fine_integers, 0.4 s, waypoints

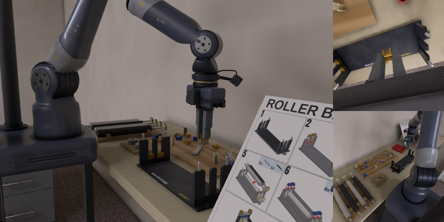R 364 -360 148, 0 1 -100, -3 -100 -1, 16. Base. Camera -94 -979 337, 48 86 -17, 87 -49 0
36396,-36015,14829,-31264,490,51,1643,0,0,0

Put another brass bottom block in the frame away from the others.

33985,-44681,13266,-31373,113,88,843,3,5,3
